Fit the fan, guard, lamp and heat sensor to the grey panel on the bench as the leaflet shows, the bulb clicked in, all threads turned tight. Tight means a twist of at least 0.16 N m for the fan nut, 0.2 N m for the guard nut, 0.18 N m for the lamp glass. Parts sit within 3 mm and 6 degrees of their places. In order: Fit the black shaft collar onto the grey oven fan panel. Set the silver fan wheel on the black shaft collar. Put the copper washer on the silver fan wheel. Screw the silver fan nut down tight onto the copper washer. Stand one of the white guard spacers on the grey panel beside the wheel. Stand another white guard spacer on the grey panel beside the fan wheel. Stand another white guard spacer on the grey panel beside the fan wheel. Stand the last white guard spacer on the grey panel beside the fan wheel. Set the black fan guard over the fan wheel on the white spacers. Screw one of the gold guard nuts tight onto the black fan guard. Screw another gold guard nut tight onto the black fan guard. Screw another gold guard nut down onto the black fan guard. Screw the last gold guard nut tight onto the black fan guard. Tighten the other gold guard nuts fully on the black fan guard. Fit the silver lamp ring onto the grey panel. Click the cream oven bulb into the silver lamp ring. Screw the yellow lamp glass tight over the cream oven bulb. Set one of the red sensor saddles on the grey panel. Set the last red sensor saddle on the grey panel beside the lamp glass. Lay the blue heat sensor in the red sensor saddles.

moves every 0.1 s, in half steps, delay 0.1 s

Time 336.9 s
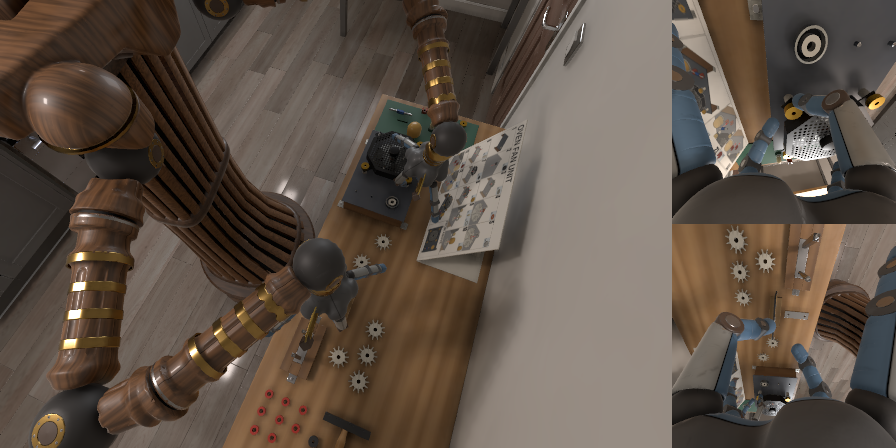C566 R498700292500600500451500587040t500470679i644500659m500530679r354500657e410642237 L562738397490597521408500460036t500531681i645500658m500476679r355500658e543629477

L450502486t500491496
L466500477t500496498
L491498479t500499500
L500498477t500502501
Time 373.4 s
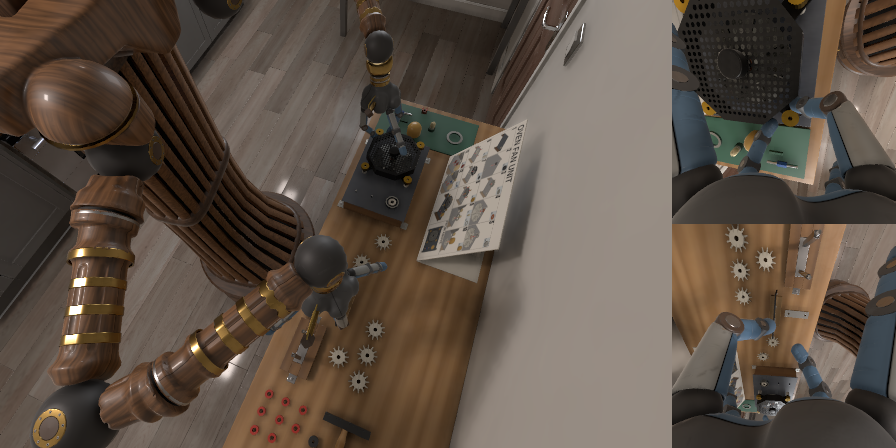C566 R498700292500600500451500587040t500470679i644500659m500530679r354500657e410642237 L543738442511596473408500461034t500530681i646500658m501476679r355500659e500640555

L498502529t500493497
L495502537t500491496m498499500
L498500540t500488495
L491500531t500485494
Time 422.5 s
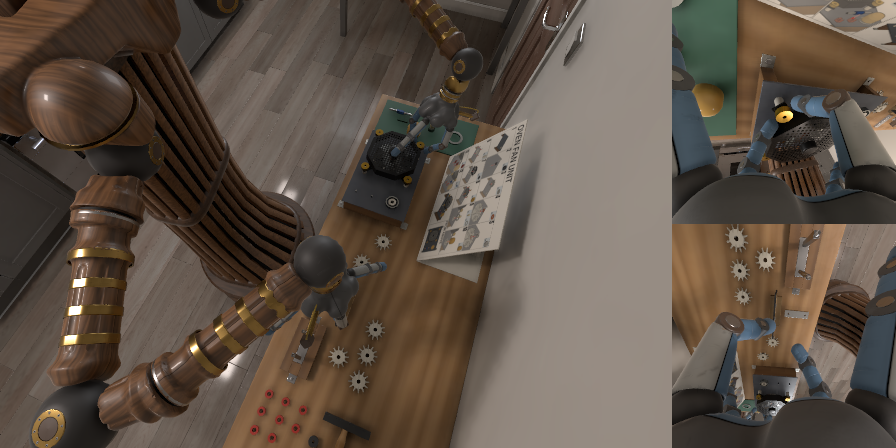C566 R498700293500600500451500587040t500470679i644500659m500530679r354500657e410642237 L574739430474594479562500422036t500528679i646500658m500472679r354500658e527645523

Lt500495500m500505500
hold
Lt500495500m500505500
Lt500495500m500505500
Lm500505500
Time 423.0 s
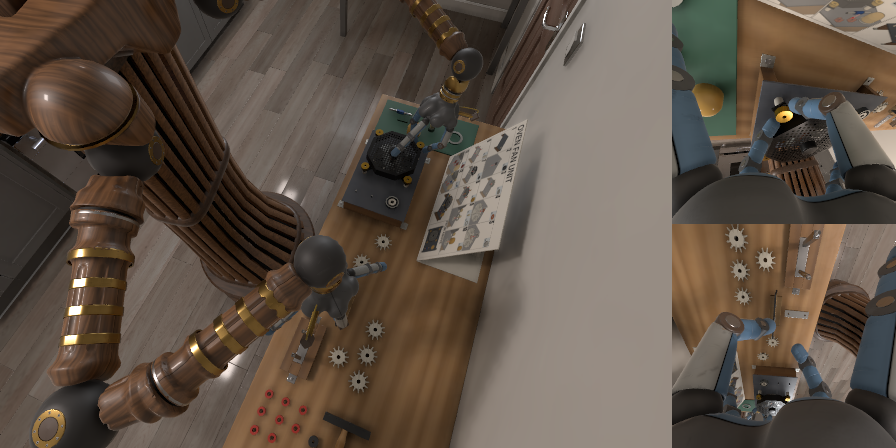C566 R498700293500600500451500587040t500470679i644500659m500530679r354500657e410642237 L574739430474594479562500422025t500522679i646500658m500478679r354500658e527645523

Lm500505500
Lt500495497i499500501m500508496
Lt500486491i494500505m500521486r504500503
Lt500477485i493500506m500533476r507500506
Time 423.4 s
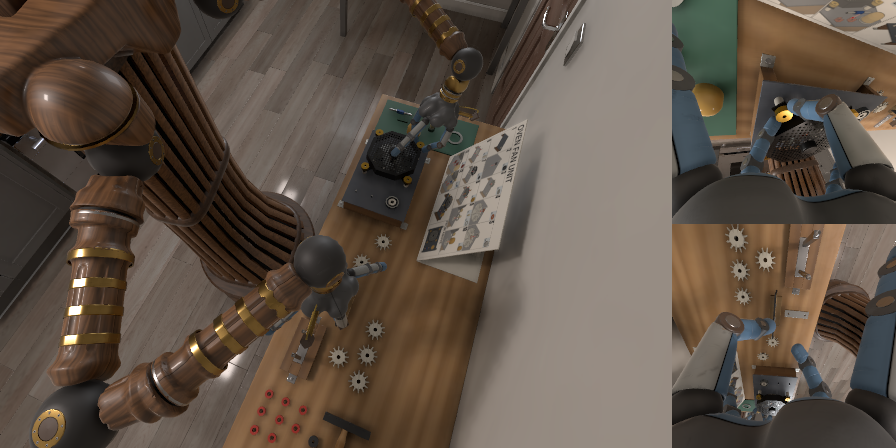C566 R498700293500600500451500587040t500470679i644500659m500530679r354500657e410642237 L573739430474594479562500422021t500520679i645500658m500480679r354500658e527645523

L499498502500502500500t500475484i492500506m500534475r508500506
L499498502499510504500t500476485i492500506r508500506
L502498501495520507500i492500506r508500506
L502498501496526505500i492500505r508500505
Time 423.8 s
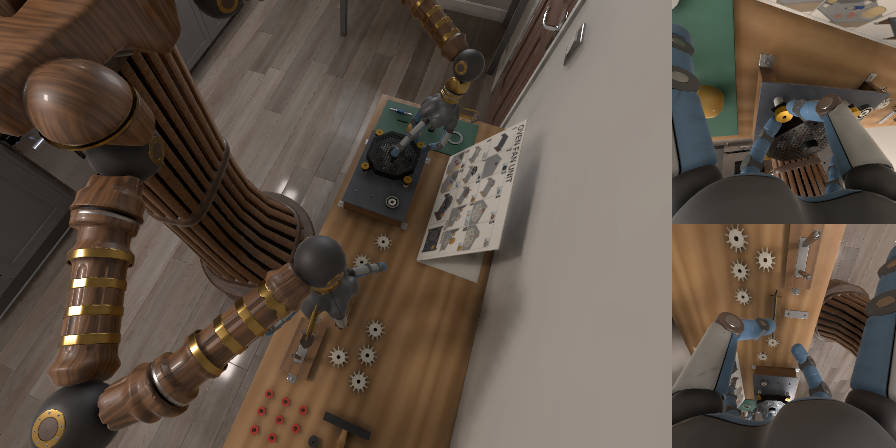C566 R498700292500600500451500587040t500470679i644500659m500530679r354500657e410642237 L574739429469593479556500417018t500518678i635500666m499481678r365500666e528647520

L500496500499528502500i492500505m501534476r508500505
L500496500500528500500i492500505m503534476r508500505
L500496500500526500500t500478486i492500505r508500505
L497496501500526500500i491500505m506534476r509500505
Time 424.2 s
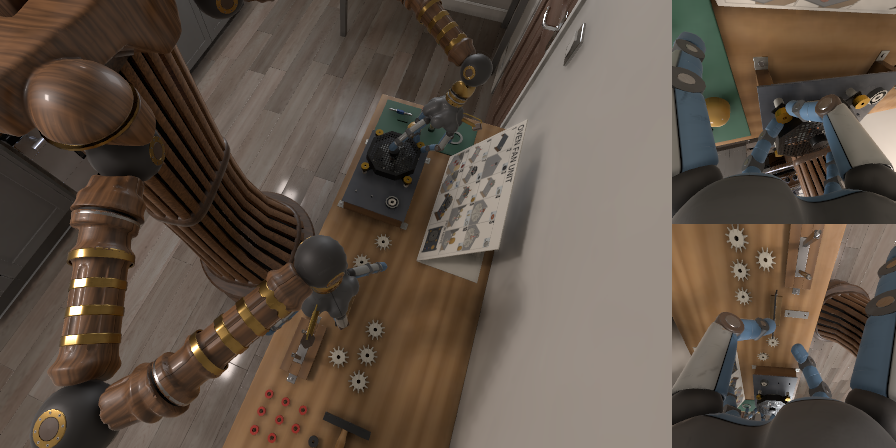C566 R498700293500600500451500587040t500470679i644500659m500530679r354500657e410642237 L574739429465592485538500407017t500517677i625500673m495481678r374500672e531647515

L497496501503528499500
L497496501503528497500i495500502m508535475r505500502
L497494501502528494500i496500501m509535475r504500502
L496494500502528490500
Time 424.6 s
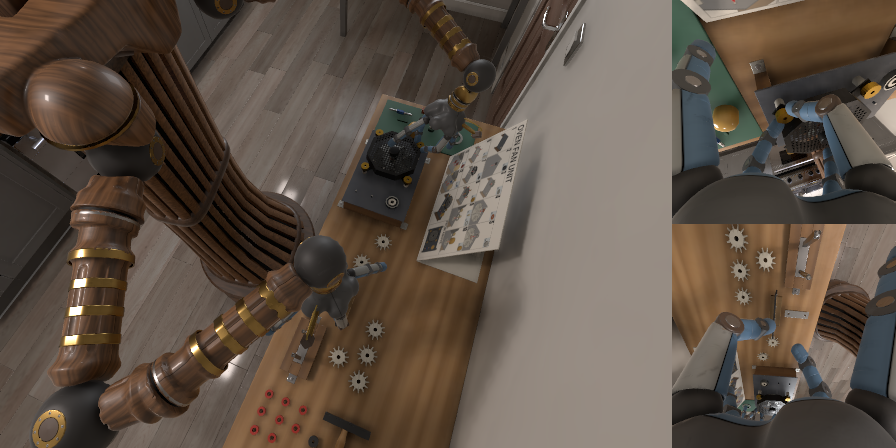C566 R498700292500600500451500587040t500470679i644500659m500530679r354500657e410642237 L574739429465593494518500402017t500517677i617500676m494481678r382500676e533645511

L496496500502526488500
L496496500501516492500t499479487i499500501m511535475r502500501
hold
L497496503500502500500t499480487m513535474
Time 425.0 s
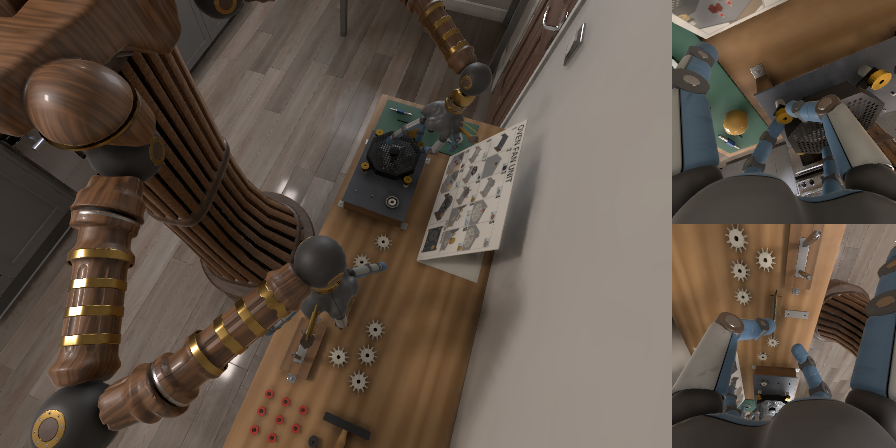C566 R498700292500600500451500587040t500470679i644500659m500530679r354500657e410642237 L574739429470595498506500400017t500517677i616500677m493481678r384500677e533643511

Lt499479487
Lt499484490m506529481
L499496504500494504500t500495497m504510495
L499496504500488506500t500501500m500499500
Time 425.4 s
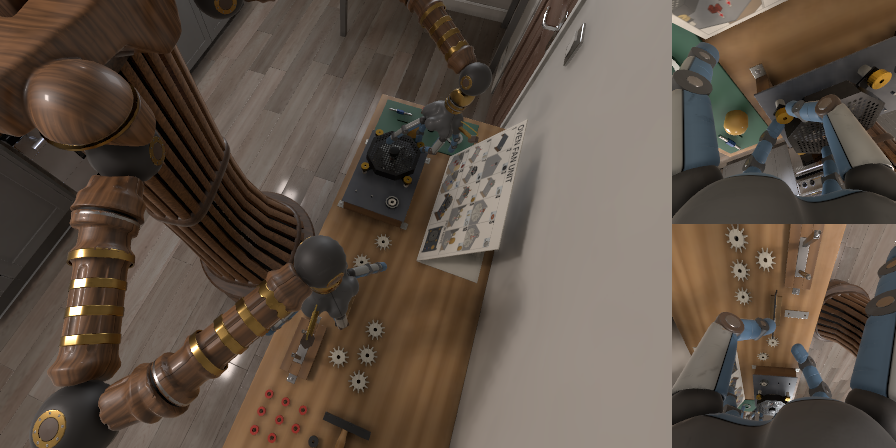C566 R498700292500600500451500587040t500470679i644500659m500530679r354500657e410642237 L574739429470595498507500400017t500517677i615500677m493481678r384500677e534643511

L499496504499486508500t500501500
L498498506499486508500t500502500m500498500
L499500504498490506500t500502499m500498499
L497500503499496502500t500502499m500497499
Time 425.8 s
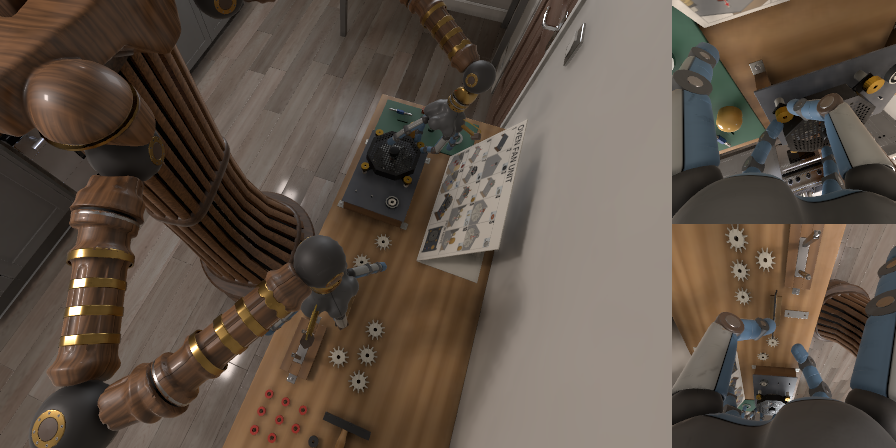C566 R498700292500600500451500587040t500470679i644500659m500530679r354500657e410642237 L574739429465593494517500402022t500520678i615500677m493478679r384500677e533645511

Lm500498500
L497498501
Li506500497m501499500r494500497
Lt500502501i517500491m504499500r483500491
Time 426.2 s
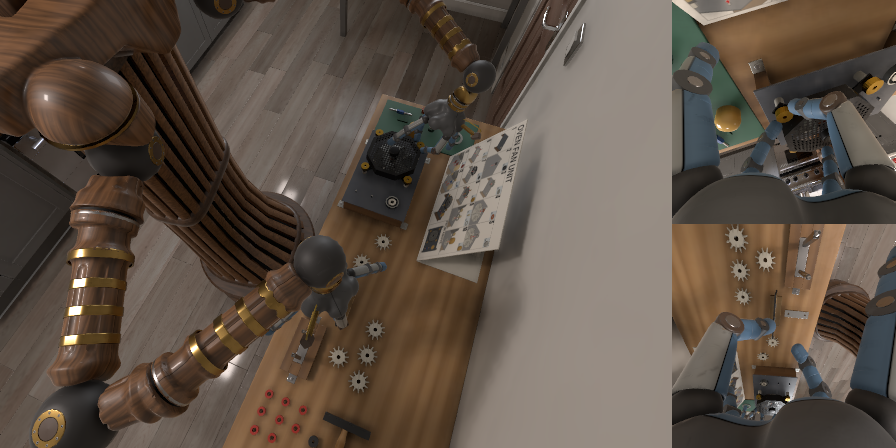C566 R498700292500600500451500587040t500470679i644500659m500530679r354500657e410642237 L574739429464593494518500402026t500522677i616500677m494476678r384500677e533645511

L499488502t500503502i523500486m505498501r481500489
L499470502i521500486r484500490
L497456503502500490500t500502501i515500489m503499500r487500490e498480510
L495450502505500474500i509500493r488500491e493456525
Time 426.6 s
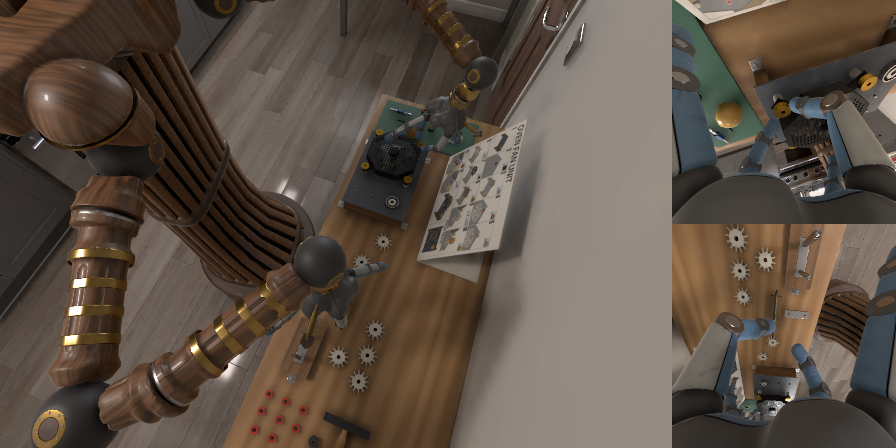C566 R498700292500600500451500587040t500470679i644500659m500530679r354500657e410642237 L574735429465594494518500402030t500525679i638500664m498475679r365500666e533644511

L493452502507500464500i505500496m501500500e488444532
L493458502505500463500i502500498r495500496e488446526
L494464500503502469500r498500498e492456516
L496474500505500476500i501500499
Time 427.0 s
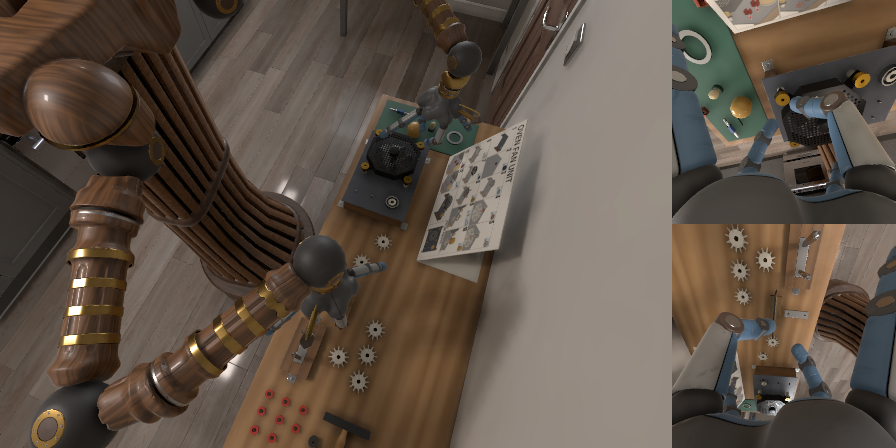C566 R498700293500600500451500587040t500470679i644500659m500530679r354500657e410642237 L574726429490599498518500402031t500525679i645500658m500474679r355500658e530632518

L497482501502500484500
hold
hold
L497498501500500500500
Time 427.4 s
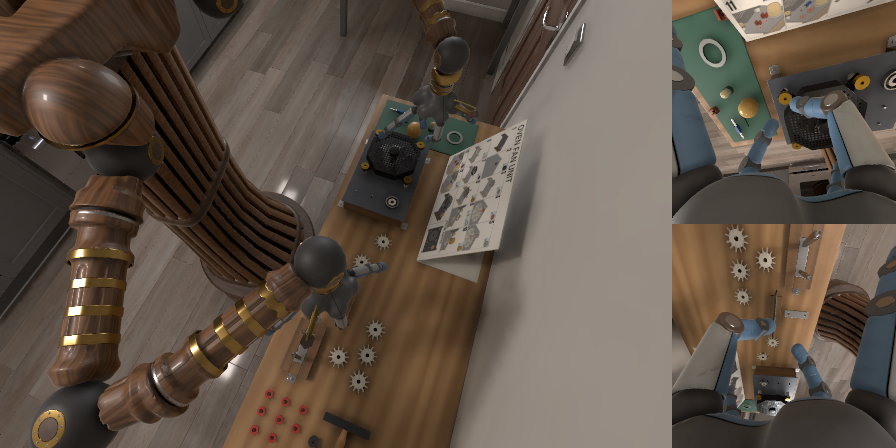C566 R498700292500600500451500587040t500470679i644500659m500530679r354500657e410642237 L574723429500600500518500402031t500525679i646500657m500474679r354500658e529627521

hold
hold
hold
Lt500501500m500499500
Lt500513505m500488504
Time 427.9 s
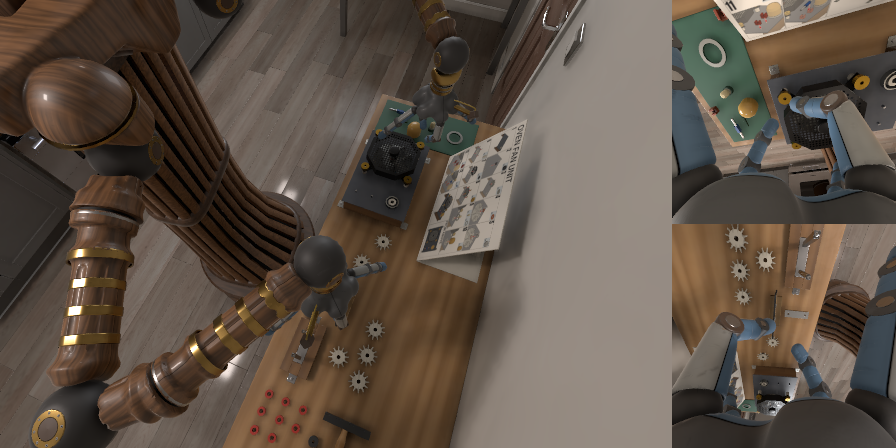C566 R498700292500600500451500587040t500470679i644500659m500530679r354500657e410642237 L574723429500600500518500402031t500525679i646500657m500474679r354500658e529627521

Lt500540509m500461508
Lt500560506m500434504
Lt500566496m500429496
Lt500548492m500449492
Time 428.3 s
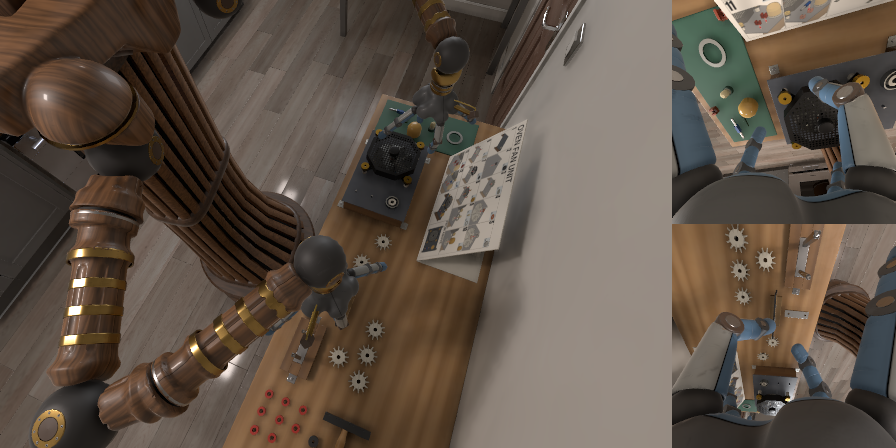C566 R498700293500600500451500587040t500470679i644500659m500530679r354500657e410642237 L574723429500600500518500402147t500584686i646500657m500417686r354500658e529627521

Lt500527493
hold
hold
Lt500501499
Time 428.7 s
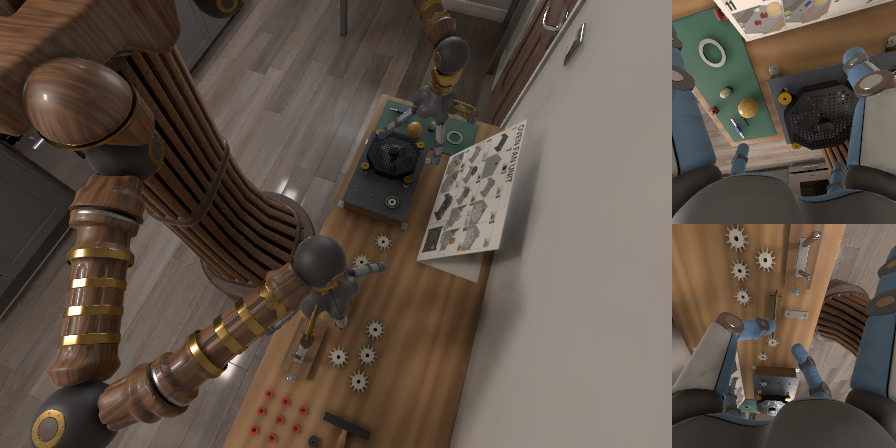C566 R498700292500600500451500587040t500470679i644500659m500530679r354500657e410642237 L574723429500600500518500402195t500610679i646500657m500391679r354500658e529627521

hold
L500498504t500493500m500503500
L507498509500502500500t500487500m500509500
L516498514500506500500t500488500m500511500
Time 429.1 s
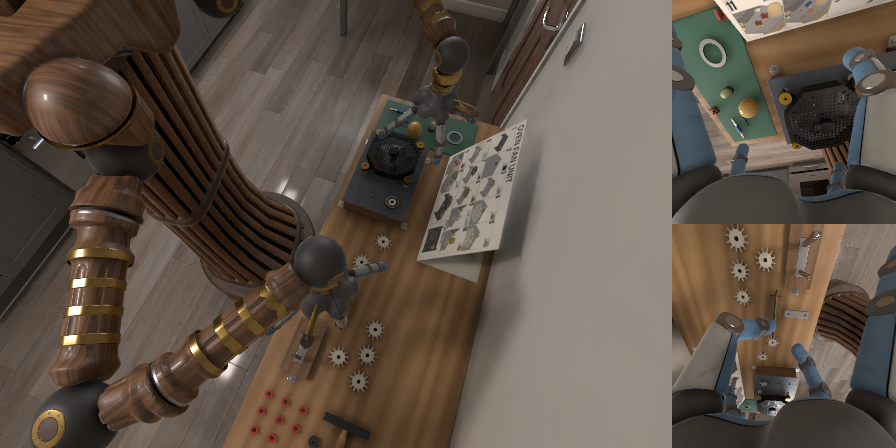C566 R498700292500600500451500587040t500470679i644500659m500530679r354500657e410642237 L574723429500600500518500402194t500607679i646500657m500392679r354500658e529627521

L525496520500512500500t500491500m500511500
L533496525500518500500t500494500m500511500
L541496528500522500500t500495500m500511500
L546496532500524500500t500495500m500511500
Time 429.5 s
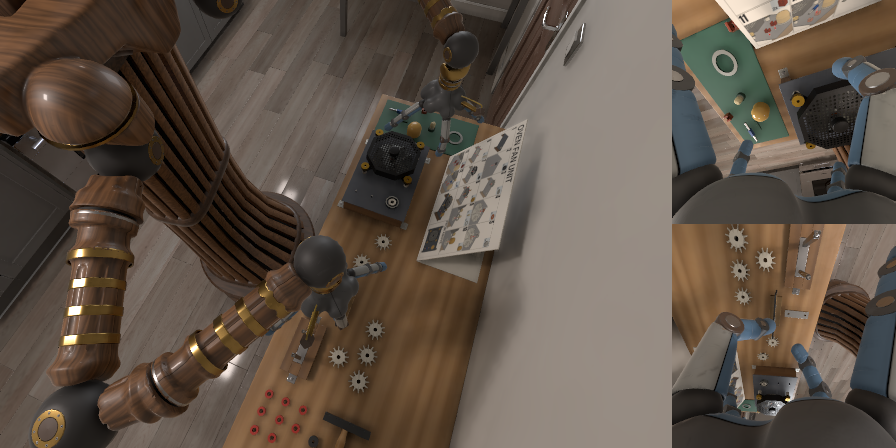C566 R498700293500600500451500587040t500470679i644500659m500530679r354500657e410642237 L582722435500600500504500400165t500593679i646500657m500409679r354500658e529627521

L549494533501526498500t500494500m500511500
L551494536501528498500t500493500m500511500
L551496536501528498500t500492500m500511500
L551500536500528500500t500492500m500511500
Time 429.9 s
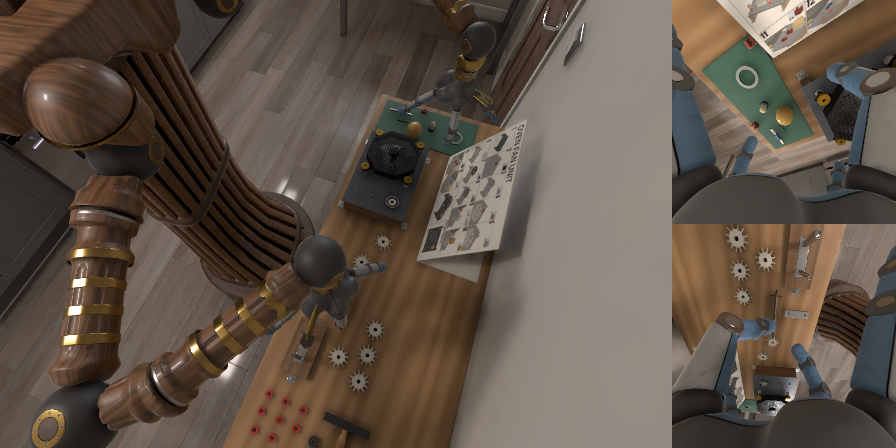C566 R498700293500600500451500587040t500470679i644500659m500530679r354500657e410642237 L592721441500600500486500401147t500586679i646500657m500420679r354500658e529627521

L551506536500528500500t500492500m500511500
L551512536501526498500t500492500m500512500
L546522532501526498500t500492500m500512500
L539534527499526497500t500492500m500512500
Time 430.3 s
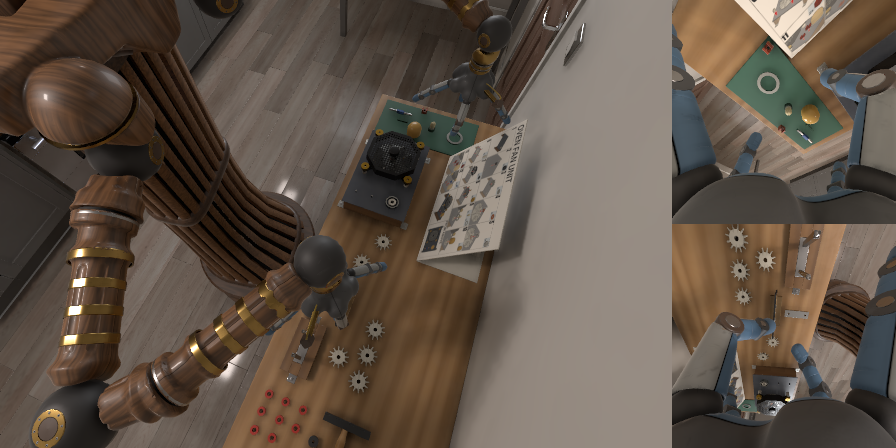C566 R498700293500600500451500587040t500470679i644500659m500530679r354500657e410642237 L604723449499600500465500406123t500576679i646500657m500433679r354500658e530630520

L530542522499526497500t500492500m500512500
L521544518501524498500t500489500m500513500
L513542511501522498500t500488500m500513499
L508540507501518498500t500488500m500513494
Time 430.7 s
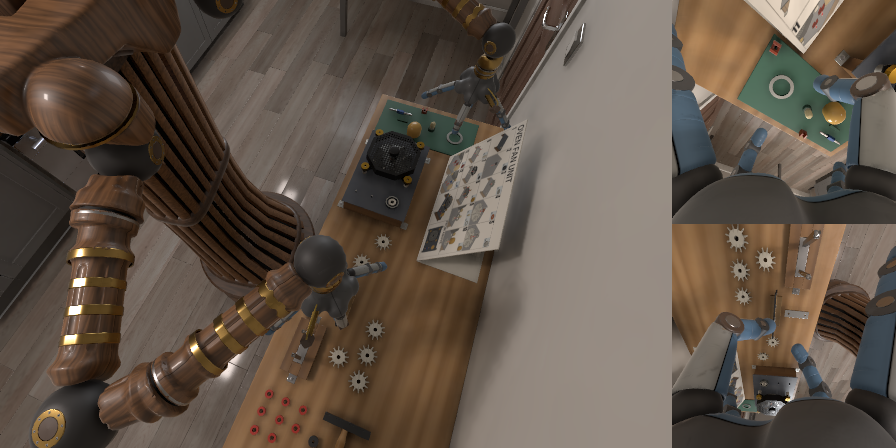C566 R498700293500600500451500587040t500470679i644500659m500530679r354500657e410642237 L610733453499600500448499415098t500565679i646500657m500448679r354500658e531636517

L502534505501516498500t500487500m500506498
L499530502501514498500t500487499m500504496
L499524502t500487495m500502497
L499520502500502500500t500497499i499500501m500506497
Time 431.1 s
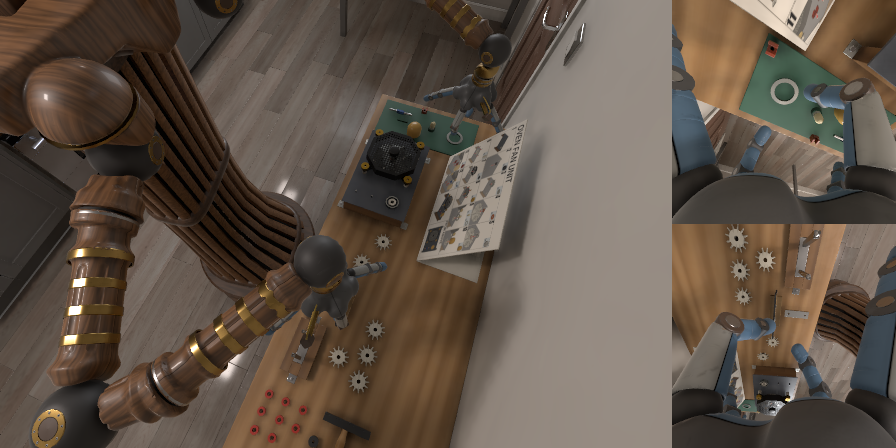C566 R498700293500600500451500587040t500470679i644500659m500530679r354500657e410642237 L611741453500600500438500421072t500549679i646500657m500457675r354500658e531641516

L497514501t500489497i495500504m500516492r505500505
L497510501t500497499i499500500m500503499r500500501
L497504501t500489495i496500503m500509496r504500504
Lt500502497i503500497m500491503r498500498
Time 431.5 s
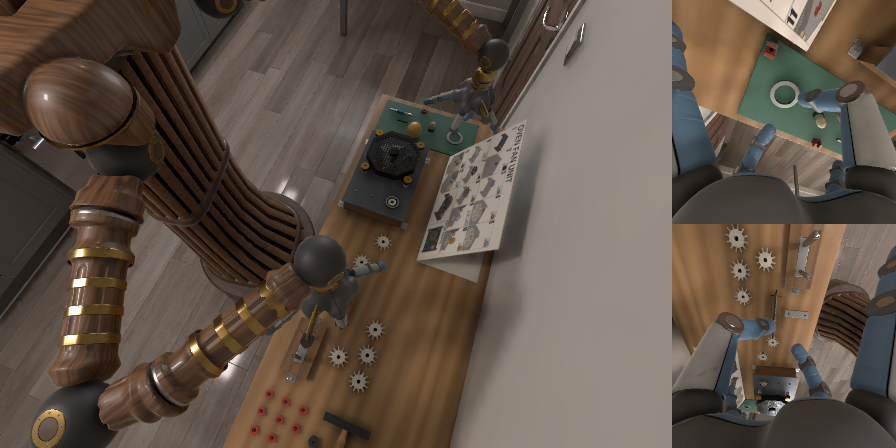C566 R498700293500600500451500587040t500470679i644500659m500530679r354500657e410642237 L611744453500600500438500422053t500539675i643500660m500466670r356500659e532643515

Lt500502498
hold
Lr496500496
hold
